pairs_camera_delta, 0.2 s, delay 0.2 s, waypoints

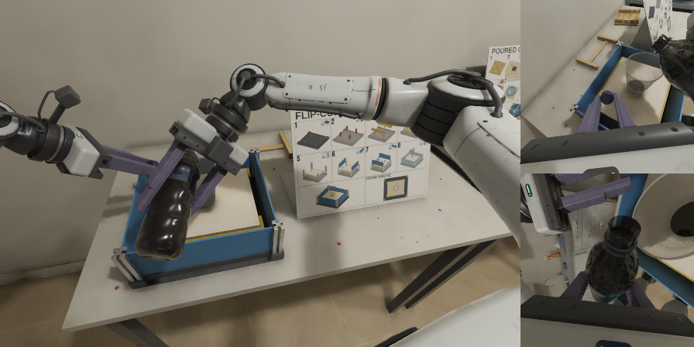R -166 64 402, -58 81 2, 63 44 64, 68. L -260 -14 540, 46 20 86, 74 46 -50, 30. Base. Head -23 43. Camera 1349, 0 -73 -68

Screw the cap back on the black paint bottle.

R: position x=+1 y=-2 z=+21 rotation rx=+23.0 ry=+0.6 rz=-1.3 grip=-6 | L: position x=+9 y=-23 z=-140 rotation rx=-11.7 ry=-6.7 rz=+6.1 grip=-28 | base forward=+0 left=+0 turn_left=+0.0
